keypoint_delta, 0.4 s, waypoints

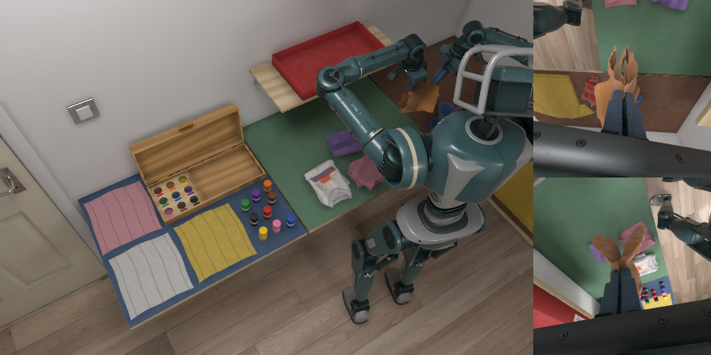R 633 1139 1153, -29 95 -10, 32 0 -95, 2. L 543 1141 1124, 29 95 9, -31 0 95, 3. Base. Camera 1570, 2 84 54, 100 -2 0

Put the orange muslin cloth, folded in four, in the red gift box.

R500500500502500496499500504 L500500500499500504501500496 B518496529
